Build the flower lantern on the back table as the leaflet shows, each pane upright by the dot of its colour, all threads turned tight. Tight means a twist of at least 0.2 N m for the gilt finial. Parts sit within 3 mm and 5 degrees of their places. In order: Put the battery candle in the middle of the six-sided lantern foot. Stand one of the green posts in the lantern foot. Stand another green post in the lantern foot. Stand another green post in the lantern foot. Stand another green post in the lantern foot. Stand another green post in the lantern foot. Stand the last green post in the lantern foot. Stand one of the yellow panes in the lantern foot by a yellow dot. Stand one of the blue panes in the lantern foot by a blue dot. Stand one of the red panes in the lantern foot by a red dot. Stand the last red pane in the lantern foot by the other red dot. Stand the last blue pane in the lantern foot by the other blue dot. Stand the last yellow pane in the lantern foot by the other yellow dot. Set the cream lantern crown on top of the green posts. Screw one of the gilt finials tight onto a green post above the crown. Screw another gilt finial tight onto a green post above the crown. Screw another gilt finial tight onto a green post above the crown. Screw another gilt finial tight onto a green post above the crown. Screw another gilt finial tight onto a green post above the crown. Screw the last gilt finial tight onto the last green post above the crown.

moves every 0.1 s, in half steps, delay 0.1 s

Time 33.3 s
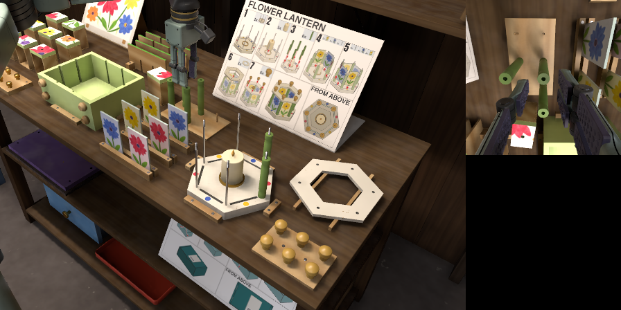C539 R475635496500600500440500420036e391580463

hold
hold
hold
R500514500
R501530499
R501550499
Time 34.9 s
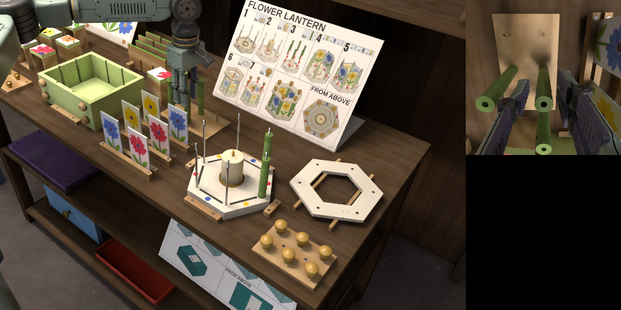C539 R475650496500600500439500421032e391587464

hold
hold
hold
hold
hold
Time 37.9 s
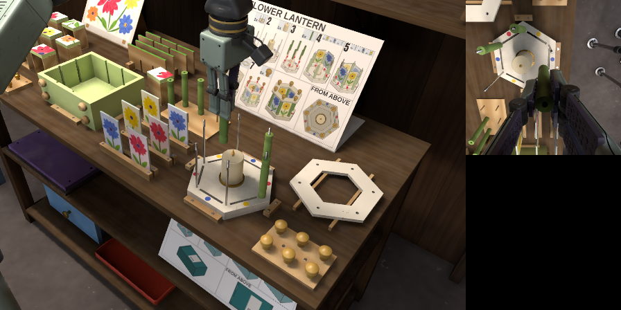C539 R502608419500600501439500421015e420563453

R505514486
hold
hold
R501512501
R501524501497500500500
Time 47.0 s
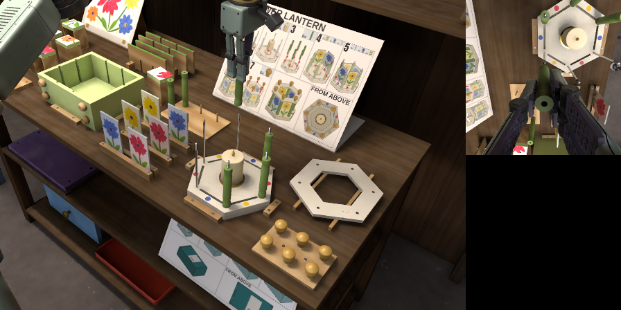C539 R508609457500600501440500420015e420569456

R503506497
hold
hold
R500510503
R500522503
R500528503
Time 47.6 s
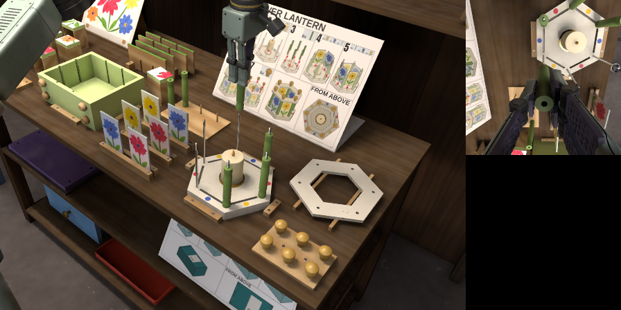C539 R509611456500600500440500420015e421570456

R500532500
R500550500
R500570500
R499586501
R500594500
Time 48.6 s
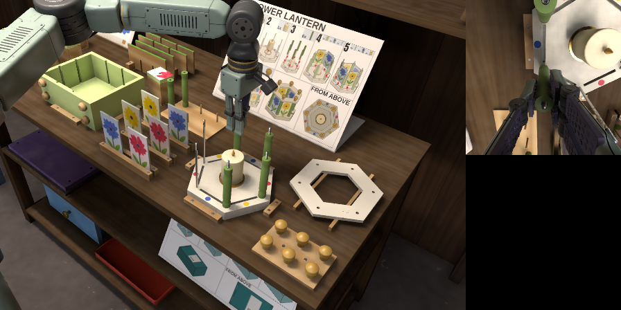C539 R509644457500600500440500420015e419585461

hold
R500500500
hold
R500500500500500500521
hold
hold
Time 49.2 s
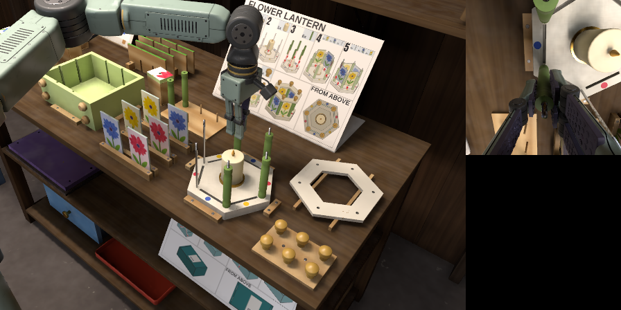C539 R509646457500600500440500420016e419586461

hold
hold
hold
R500498500
R500484500
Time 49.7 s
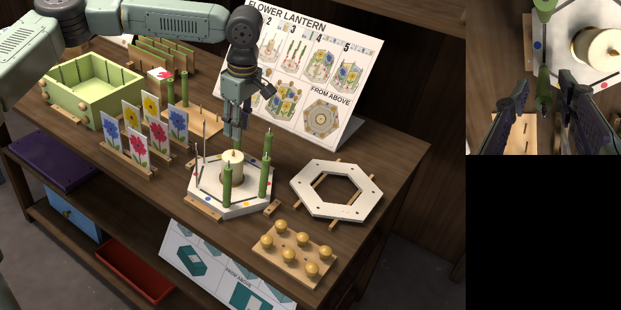C539 R509646457500600500440500420036e419586461

R500464500
R499438501
R493418507
R473426529
R448444553
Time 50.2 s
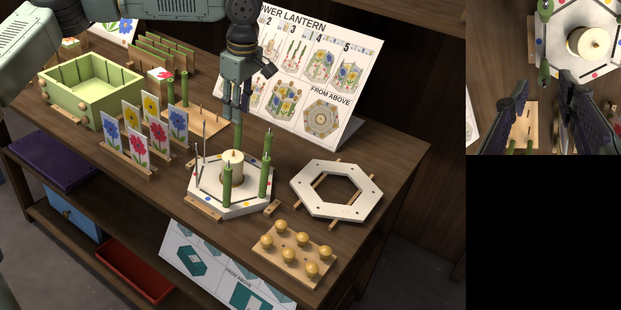C539 R508632458501600500440501420036e418580460

R432474571
R425492578
R424500580
R423500581
R425500578
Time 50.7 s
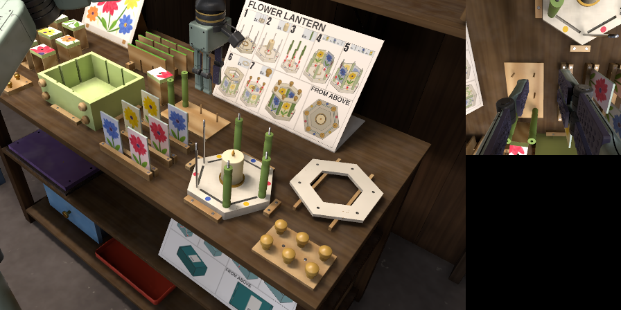C539 R491627475501600500440500420036e402578462

R423500581
R424500580
R427504577
R432520571
R444536558
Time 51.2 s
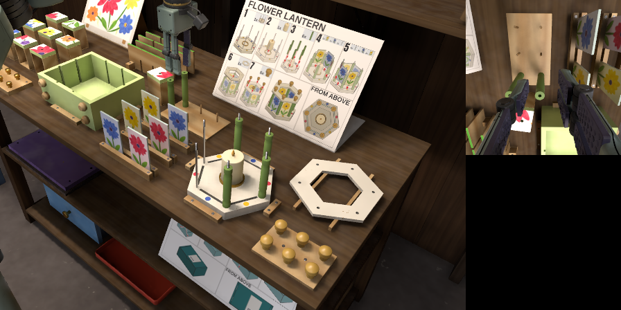C539 R469627498501600500440500420036e388579462

R469542534
R488536513
R499524501
R500508500
hold
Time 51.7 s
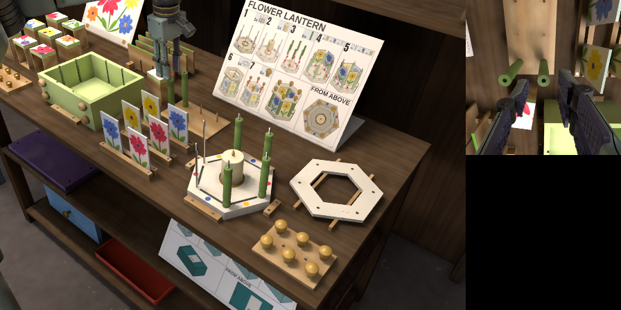C539 R463636505500600500440500420036e383584463

hold
hold
R500514500
R499530501
R499548501
R500560500
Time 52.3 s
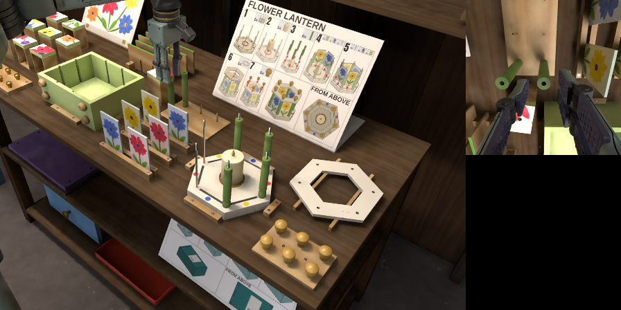C539 R463638505500600500440500420036e383585463

R500554500
R500538500
R500518500
R500506500
hold
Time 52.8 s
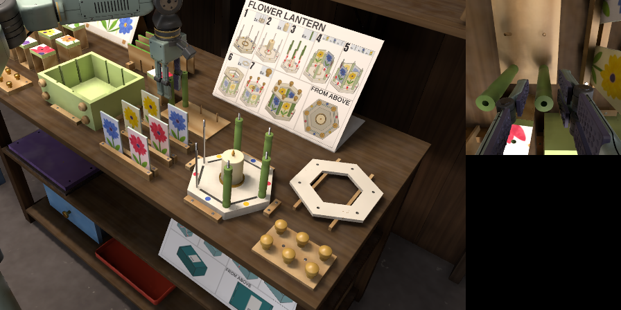C539 R463650505500600500440500420036e383591463

R500500500500502500464
hold
hold
hold
hold
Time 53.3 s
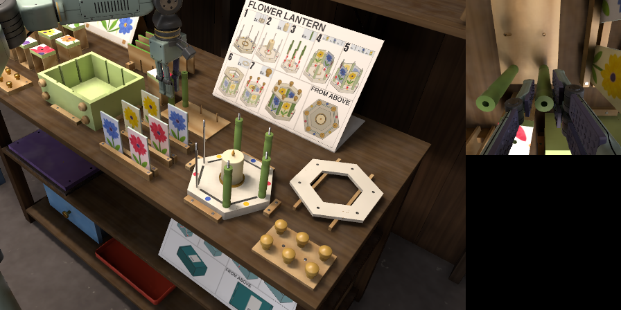C539 R463650505500600500439500421018e383591463

hold
hold
hold
hold
hold
R500484500
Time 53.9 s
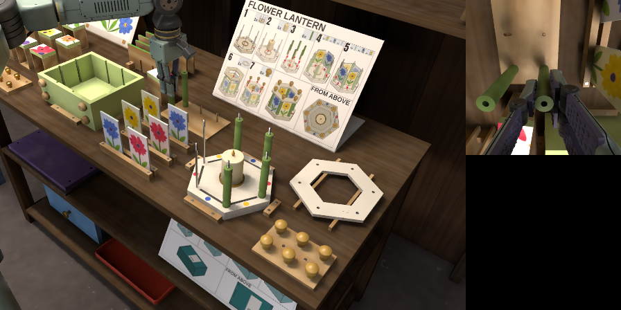C539 R463650505500600500439500421015e383591463

R500466500
R500448500
R500434500
R500414500
R500400497
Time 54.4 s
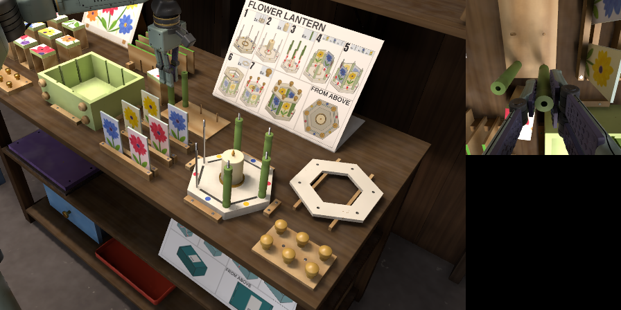C539 R463640505500600500439500421015e383586463

R502396491
R506398484
R512408460
R520426434e507466490
R526456413
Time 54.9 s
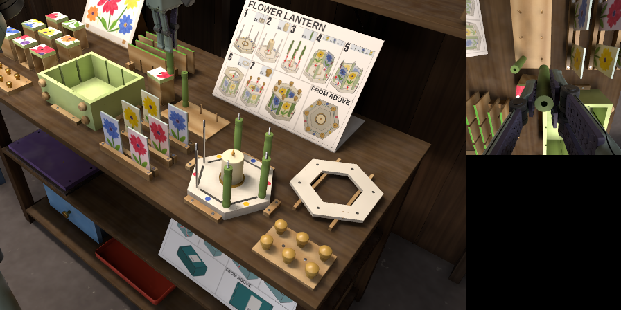C539 R465614500500600500439500421015e386573460

R530480403
R531496398
R531500395
R532500394
R532502394
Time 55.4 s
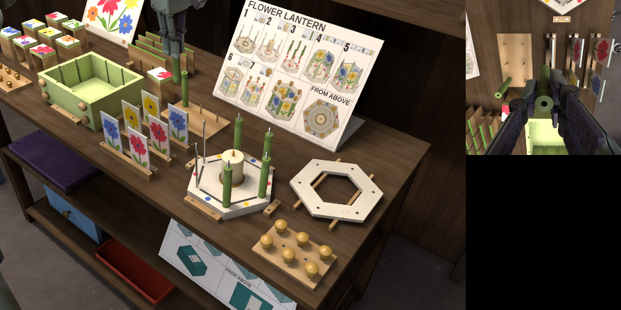C539 R471607478500600501439501421015e386568458

R532502394
R531502395
R531502395
R534502395
R531502404
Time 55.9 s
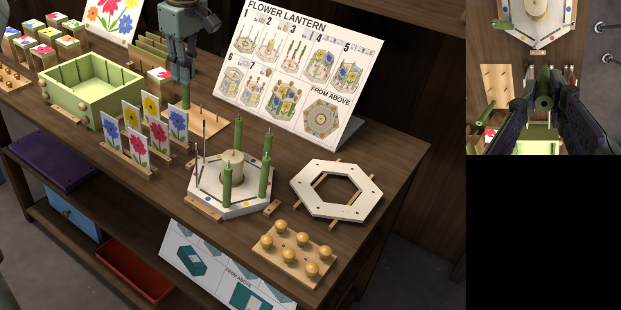C539 R481608447500600501439501421015e392564457

R527504411
R519512438e537512504
R511518464e530534514
R505516486e519530512
hold
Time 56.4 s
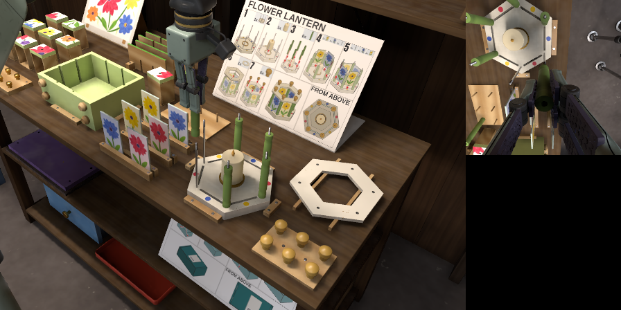C539 R487610428500600500439500421015e403564457

hold
hold
R500512500
R500522500
R499528501
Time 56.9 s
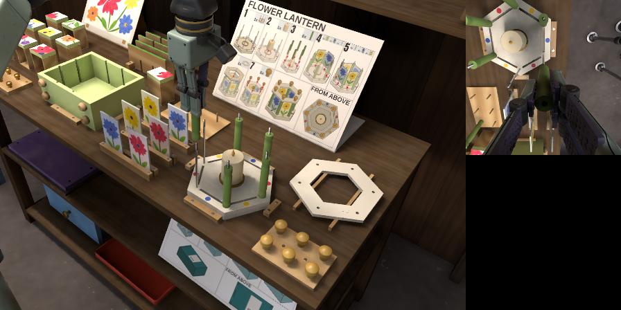C539 R487611427500600500439500421015e403566458

R499532501
R500550500
R500568500
R500588500
R501594501
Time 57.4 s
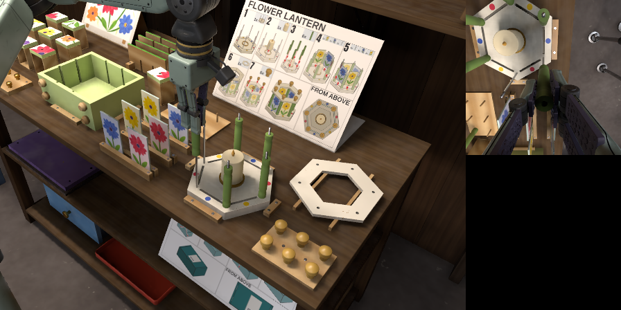C539 R487623427500600500439500421015e403571460

R500586500
R499574499
R500550500
R500532500
R500514500
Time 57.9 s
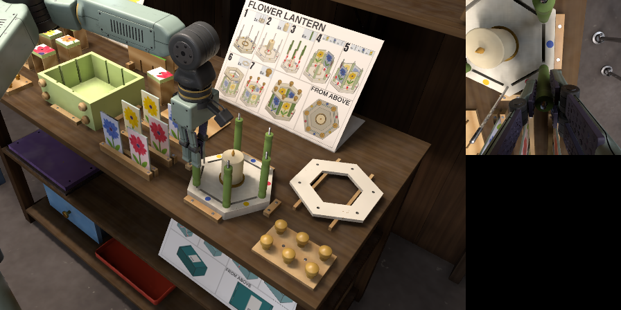C539 R487644427500600500439500421015e403580463

hold
R500500500
hold
R500500500499500501521
hold
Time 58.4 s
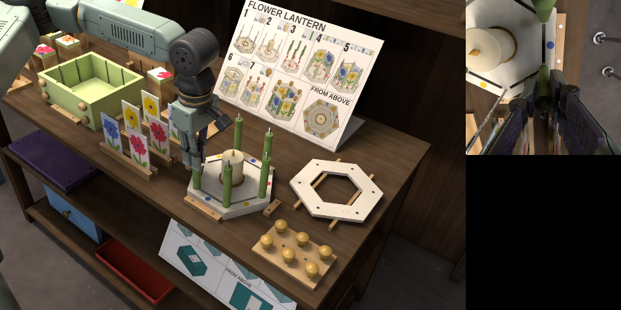C539 R487646427500600500439500421016e403581463

hold
hold
hold
hold
R500498500
R500484500
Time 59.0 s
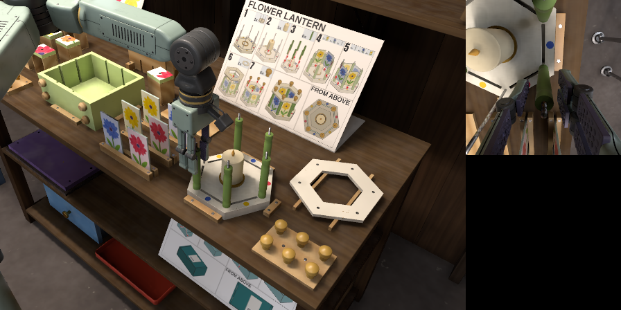C539 R487646427500600500439499421036e404581463

R500464500
R500438503
R499420510
R493426540
R487446573
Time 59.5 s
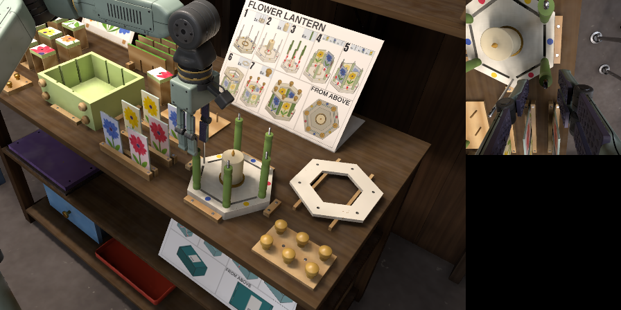C539 R487632429500600500439500421036e403576461

R484472597500498500500
R482492606
R480500607
R481500610
R482502608
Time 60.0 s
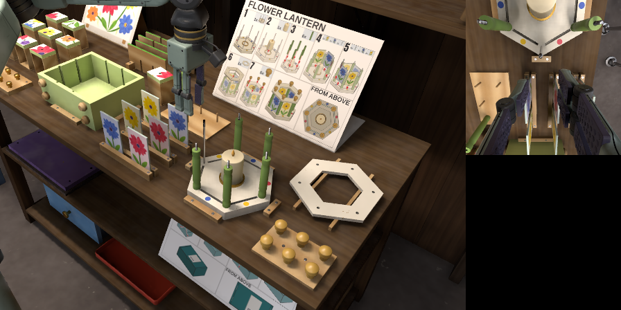C539 R482626455500600499439499420036e393576462

R482502608
R482500608
R481500610503500500500
R482502606
R483502607
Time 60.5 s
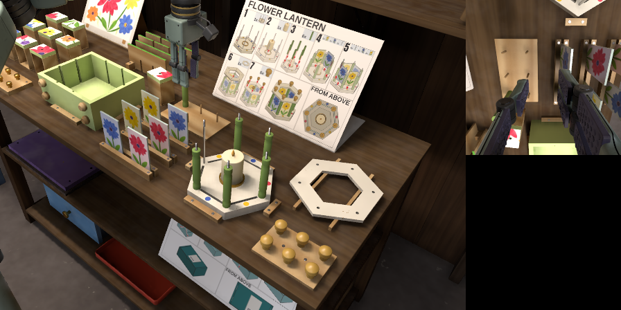C539 R477626484500600499439499420036e390578462

R482500608
R483504607
R486520595
R488536578
R492542547
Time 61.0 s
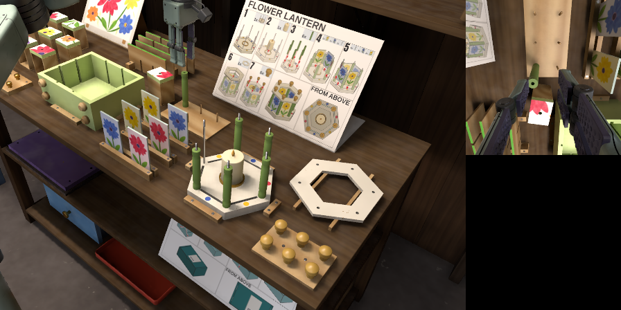C539 R472629511500600499439499420036e396581463

R499538518
R502524504
hold
hold
R501500499
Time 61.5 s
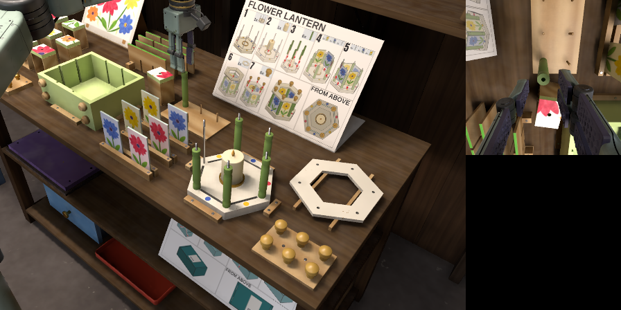C539 R471635516500600500439500420036e398585464

R501504499
R500514500
R500530500
R503548500
R501560499
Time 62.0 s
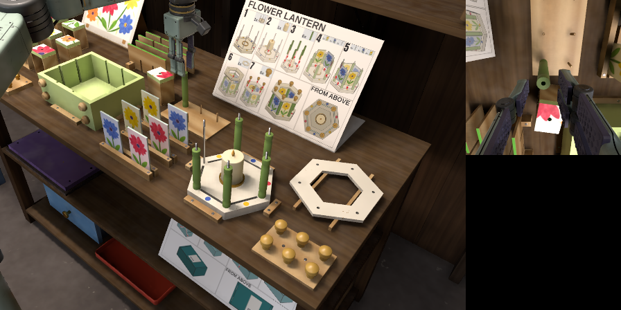C539 R471640515500600500439500420036e398586464

R500554500
R500540500
R500518500
R500506500
hold
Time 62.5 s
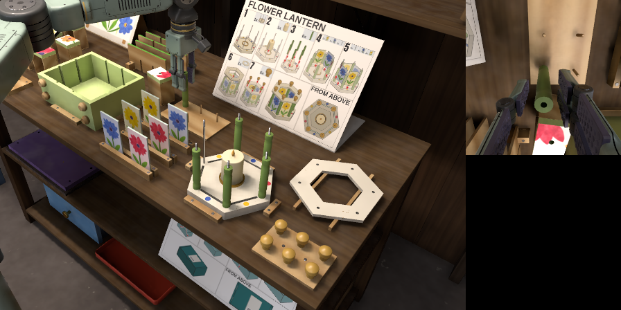C539 R472650515500600500439500420036e397592465

R500500500500500500464
hold
hold
hold
hold
hold
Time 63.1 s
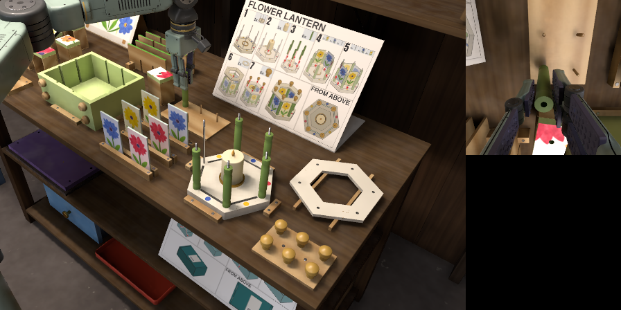C539 R472650515500600500439500420018e397592465

hold
hold
hold
hold
R500484500
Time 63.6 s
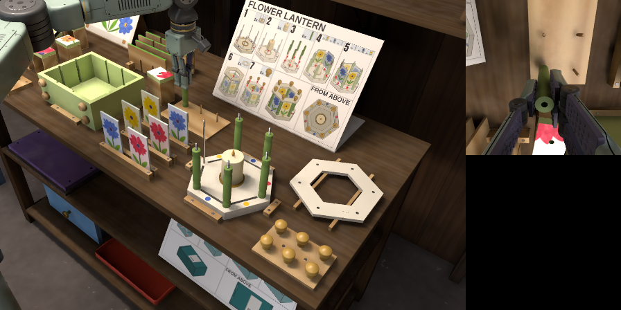C539 R472650515500600500439500420015e397592465

R500468500
R500448500
R500434500
R500414500
R501400499
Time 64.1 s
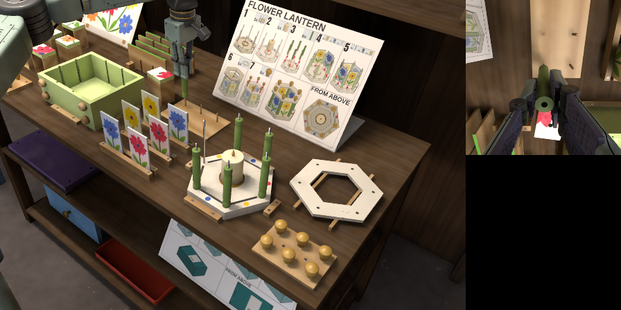C539 R471640515500600500439500420015e397587464

R504392493
R505396483
R511412458
R517428434
R522456411e481480494
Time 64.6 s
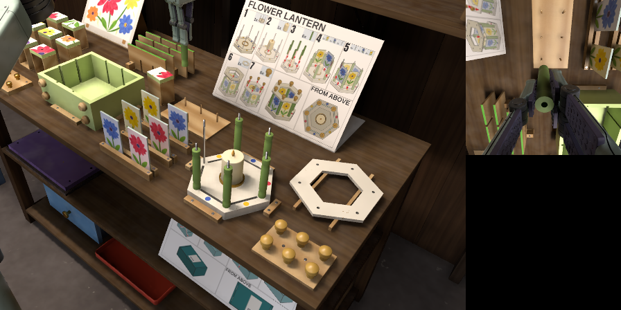C539 R473614511500600500439500420015e400574461

R526480401
R527496397
R528500395
R528502393
R528502395
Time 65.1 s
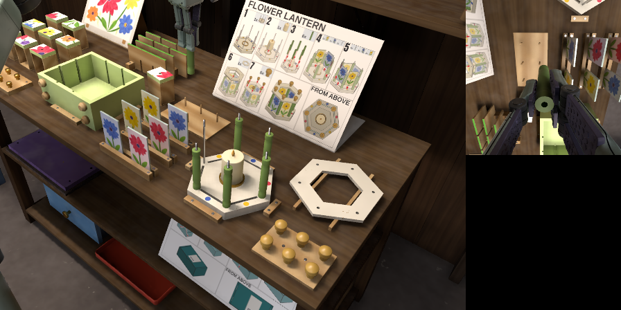C539 R480607485500600501439501420015e396570460

R528502393
R528502395
R528502398
R525504411
R516514436
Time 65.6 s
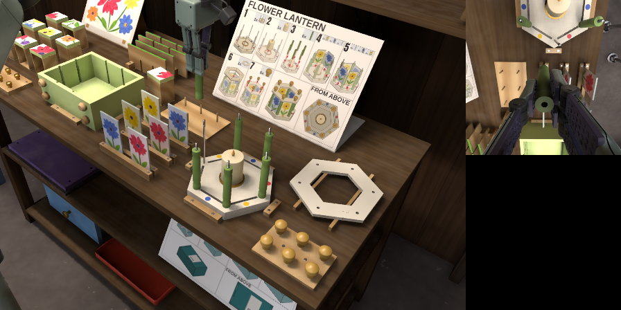C539 R487608458500600501439501420015e399567459

R510520463
R505516483
hold
hold
hold
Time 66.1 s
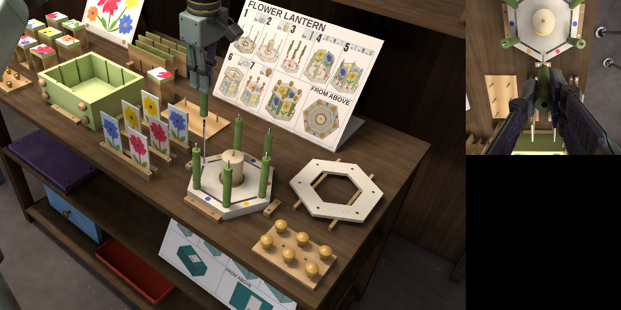C539 R489611448500600500439500420015e401567458

R500512503
R502522504497500500500
R501528501
R500532500500500500500
R500548500
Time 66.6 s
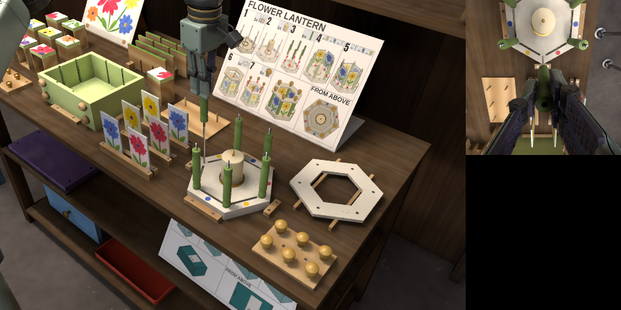C539 R490615448500600499439499420015e401569459

R500568500
R500588500
R500594500
R500588500
R500574500
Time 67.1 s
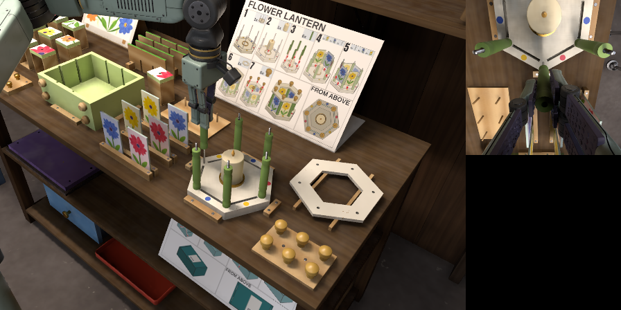C539 R490636448499600499439499420015e401577462

R500552500
R500530500
R500514500
hold
hold
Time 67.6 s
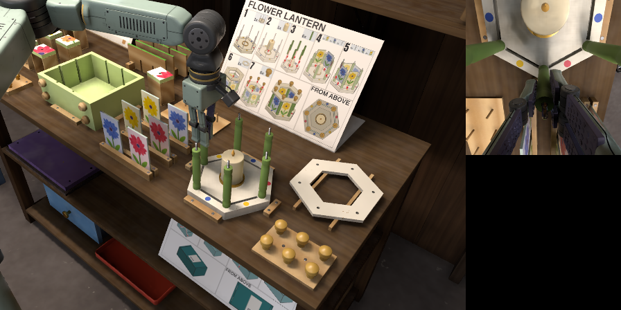C539 R490646448500600499439499420015e400583463

R500500500500500500521
hold
hold
hold
R500500500
hold
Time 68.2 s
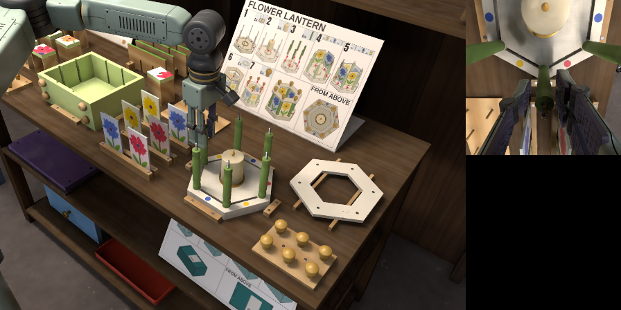C539 R490646448500600499439499420035e400583463

R500498500
R500484500
R500466500
R499440501
R495420506
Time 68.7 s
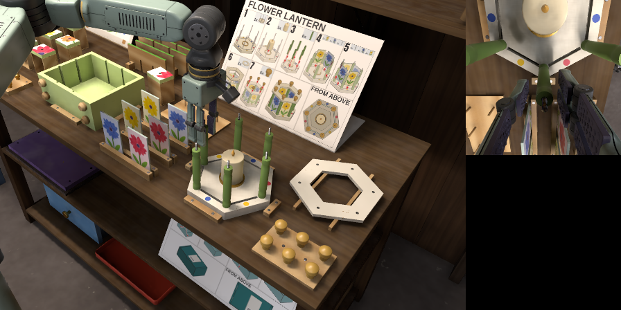C539 R490643448500600499439500420036e400582463

R474424525
R452444549500500500492
R436470566
R427490574
R423500578
